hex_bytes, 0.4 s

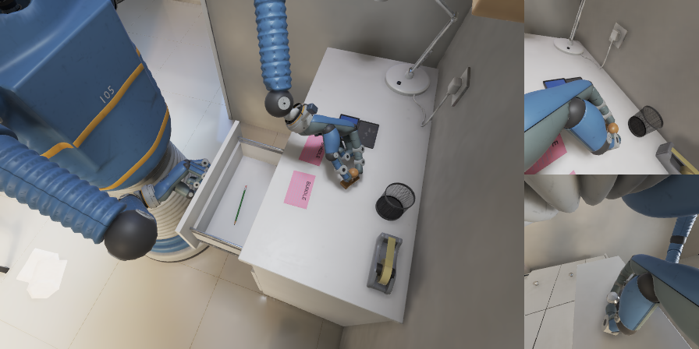R -247 985 521, 87 49 -2, 31 -53 79, 12, tips 30 47 176, 32 99 179, 11 72 102, -19 69 90. L 238 787 448, 37 59 -72, -77 -25 -59, 15, tips 27 -45 198, 29 -100 200, 11 -70 119, -18 -65 107. Camera 1057, -5 87 49, 100 6 0

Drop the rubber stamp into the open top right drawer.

8008018007FF800800FFF80080080080080080080080080080080080081881B7D4801800800FFF7FE7CB7F180D8437E68018077D78008007CF
